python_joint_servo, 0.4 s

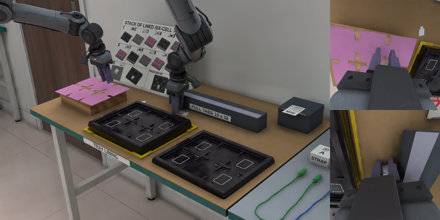R joints 25 7 -60 58 -49 -51 -4, 369 -4 13, -2 9 -100, 97 24 0, 19. L joints -27 40 -13 113 -38 -56 70, 268 300 102, 21 0 -98, 0 -100 0, 24. Torso joints 653. Base. Camera -727 -1087 732, 62 66 -42, 70 -71 -7
right.servo_j([0.439, 0.117, -1.040, 1.015, -0.861, -0.883, -0.062])
right.gripper.move(0.019)
left.servo_j([-0.474, 0.700, -0.227, 1.966, -0.660, -0.973, 1.223])
left.gripper.move(0.024)
torso.move(0.653)
base.move(0.000, 0.000, 0.000)

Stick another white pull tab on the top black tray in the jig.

right.servo_j([0.405, 0.165, -0.996, 1.053, -0.878, -0.753, -0.094])
right.gripper.move(0.018)
left.servo_j([-0.477, 0.701, -0.226, 1.967, -0.659, -0.972, 1.223])
